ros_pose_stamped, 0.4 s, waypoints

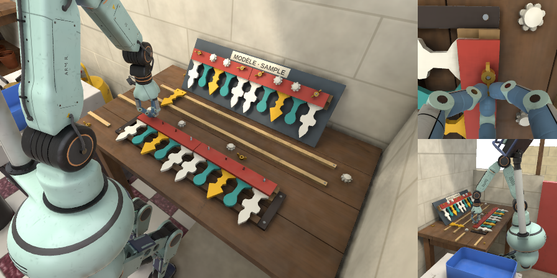R 309 96 62, -1 0 -100, 86 -50 -1, 0, tips 0 -7 146, 9 5 146, -6 3 146. Base. Camera -144 -540 676, 55 43 -71, 60 -80 -2
pose: {position: {x: 0.3087, y: 0.0955, z: 0.0620}, orientation: {x: -0.867, y: -0.498, z: 0.005, w: 0.001}}
gripper: {position: 0.0001}
thumb: {thumb_x: 0.0000, thumb_y: -0.0071, thumb_z: 0.1465}
index: {index_x: 0.0087, index_y: 0.0053, index_z: 0.1460}
middle: {middle_x: -0.0059, middle_y: 0.0034, middle_z: 0.1458}
base: {forward: 0.0000, left: 0.0000, turn_left: 0.000}

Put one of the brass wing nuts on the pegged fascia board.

pose: {position: {x: 0.3148, y: 0.0910, z: 0.0601}, orientation: {x: -0.866, y: -0.501, z: 0.004, w: 0.001}}
gripper: {position: 0.0030}
thumb: {thumb_x: 0.0000, thumb_y: -0.0099, thumb_z: 0.1466}
index: {index_x: 0.0109, index_y: 0.0064, index_z: 0.1459}
middle: {middle_x: -0.0077, middle_y: 0.0045, middle_z: 0.1456}
base: {forward: 0.0000, left: 0.0001, turn_left: 0.000}
